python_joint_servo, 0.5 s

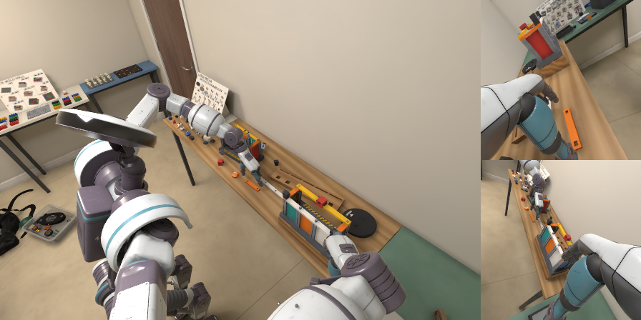R joints 72 122 -49 116 141 -57 -56, 430 -568 344, 0 0 -100, 71 70 0, 119, tips 21 -14 152, 30 130 154, 6 130 154. L joints 123 45 -118 111 105 -31 -31, 630 60 63, 1 -1 -100, -14 99 -1, 75, tips 21 7 153, 21 -123 154, 9 -54 92. Torso joints 440. Camera 105 -689 1065, 39 62 -68, 78 -61 -11
right.servo_j([1.248, 2.135, -0.857, 2.017, 2.459, -0.987, -0.985])
right.gripper.move(0.119)
right.move_thumb(0.021, -0.014, 0.152)
right.move_index(0.030, 0.130, 0.154)
right.move_middle(0.006, 0.130, 0.154)
left.servo_j([2.152, 0.792, -2.064, 1.929, 1.835, -0.543, -0.539])
left.gripper.move(0.075)
left.move_thumb(0.021, 0.007, 0.153)
left.move_index(0.021, -0.123, 0.154)
left.move_middle(0.009, -0.054, 0.092)
torso.move(0.440)

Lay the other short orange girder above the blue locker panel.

right.servo_j([1.247, 2.133, -0.858, 2.016, 2.459, -0.986, -0.985])
right.move_middle(0.006, 0.130, 0.155)
left.servo_j([2.115, 0.782, -2.054, 1.911, 1.841, -0.541, -0.591])
torso.move(0.441)
